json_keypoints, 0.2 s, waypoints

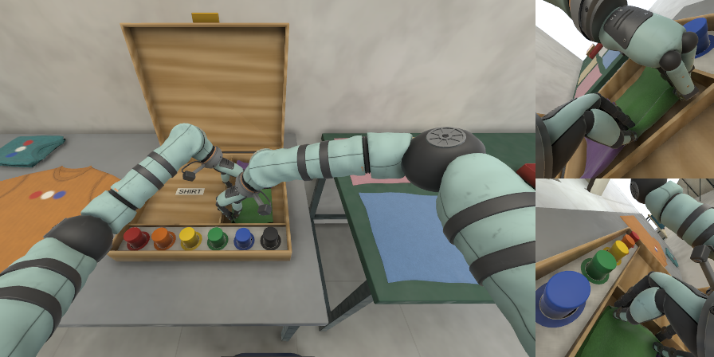R 490 100 37, 0 0 -100, 4 100 0, 0, tips 11 31 105, 17 43 106, 3 45 106. L 590 100 38, 0 0 -100, -6 100 0, 4, tips 12 -29 105, 18 -44 106, 4 -46 105. Base. Head 0 35. Camera 184 1 508, 69 0 -72, 0 -100 0
{"right": {"points": [490.1, 100.3, 157.3, 489.4, 90.1, 37.3, 490.3, 110.4, 37.3], "thumb": [10.8, 31.1, 105.0], "index": [17.3, 42.7, 105.6], "middle": [3.5, 45.4, 105.5]}, "left": {"points": [589.6, 100.0, 157.6, 589.0, 111.9, 37.7, 590.3, 88.4, 37.6], "thumb": [11.9, -28.9, 104.7], "index": [17.9, -44.0, 105.7], "middle": [3.8, -46.1, 105.3]}, "base": [0.0, 0.0, 0.000], "head": [0.001, 0.612]}

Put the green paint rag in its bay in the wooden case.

{"right": {"points": [490.1, 100.3, 157.3, 489.1, 80.6, 37.3, 490.7, 120.1, 37.3], "thumb": [13.1, 22.6, 104.5], "index": [17.4, 57.3, 105.8], "middle": [3.1, 54.9, 105.5]}, "left": {"points": [589.6, 100.0, 157.6, 588.5, 120.5, 37.6, 590.8, 80.0, 37.5], "thumb": [12.9, -22.2, 104.7], "index": [17.9, -57.2, 105.7], "middle": [3.8, -55.8, 105.3]}, "head": [0.003, 0.612]}
